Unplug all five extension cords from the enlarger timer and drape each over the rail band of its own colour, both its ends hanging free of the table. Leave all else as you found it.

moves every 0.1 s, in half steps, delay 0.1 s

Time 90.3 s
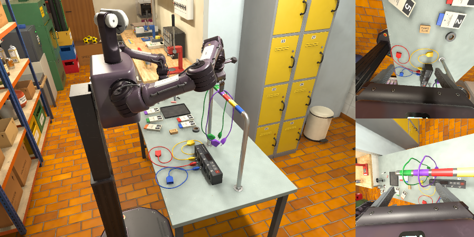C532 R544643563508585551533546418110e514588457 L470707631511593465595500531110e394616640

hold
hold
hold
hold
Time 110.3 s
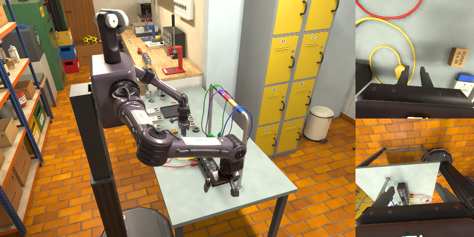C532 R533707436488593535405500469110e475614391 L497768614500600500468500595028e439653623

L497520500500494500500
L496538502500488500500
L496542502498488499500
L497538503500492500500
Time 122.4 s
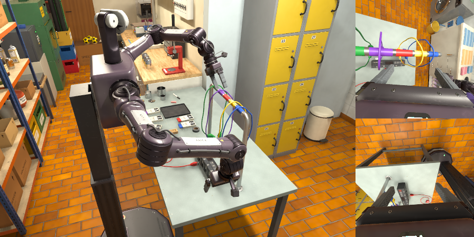C532 R533707436488593536405500469110e475614391 L549643547536586463522454414110e461587615

L427522513507516498500
L405530517508522497478
L389536520511528496500
L381542520511530496489e435514547
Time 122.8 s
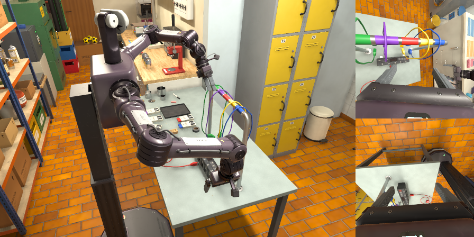C532 R533707436488593536405500469110e475614391 L534648550534587463510458410089e453589623

L381550520513530498500e433514542
L385558521513530498490e437518535
L395572522514532499500e448530532
L404584524514534499489e456532523
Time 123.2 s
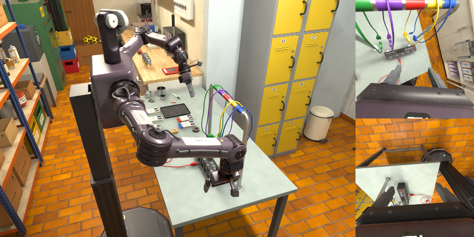C532 R533707436488593536405500469110e475615391 L509659554528589465488467406068e438593633

L417596525514534502500
L428604524514532502491
L436610524516530503500
L440612522516530503490
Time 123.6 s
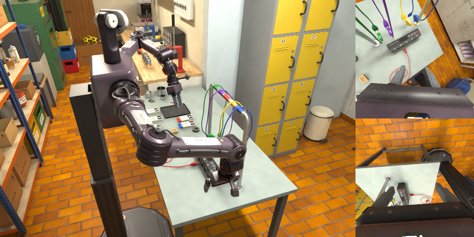C532 R533707436488593536405500469110e475615391 L490679560520593469464477409047e430601638

L443612522514532502500e506536502
L442612523514532502491e507534501
Re502504501 L440612522514532502500e513536498
L439610518513532501500e507548498
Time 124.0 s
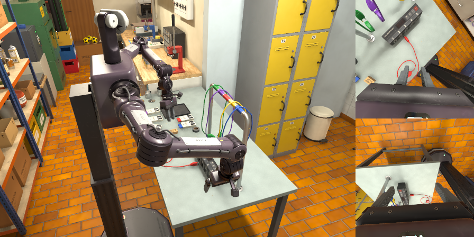C532 R533707436488593536405500469110e475615391 L478705565511596476444486419028e432609638

L437608517513530501500e503558497
L433608516514530499500e493568496
L430606513514532499500e490570494
L428606512513532501500e489568491
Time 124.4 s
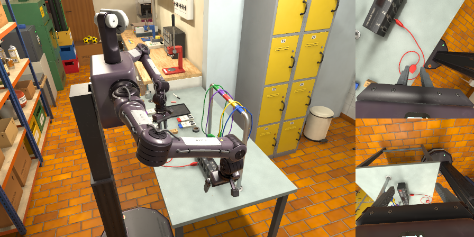C532 R533706436488593536405500469110e475614391 L464729569505599484426493434028e432622638

L430604510513532501500e486568488
L430602510513530501500e486564485
L433594510513528501500e486560482
L440582508510526501500e492550482
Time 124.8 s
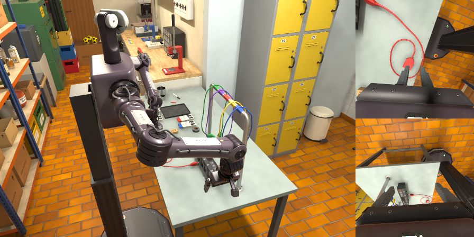C532 R533706436488593536405500469110e475615391 L448753571501600494412498453028e430637635

L456562504507520501500e500536484
L472540505504512501500e496526489
L485520502502506501500e493514496
Le496504499
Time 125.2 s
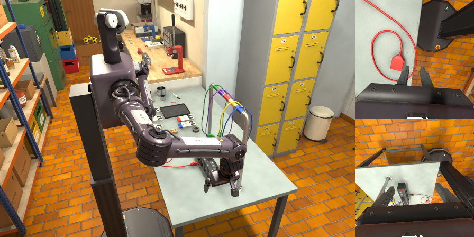C532 R533707436488593535405500469110e475615391 L439767573500600500406500467028e429646631

hold
hold
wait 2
L498502499
L500502497
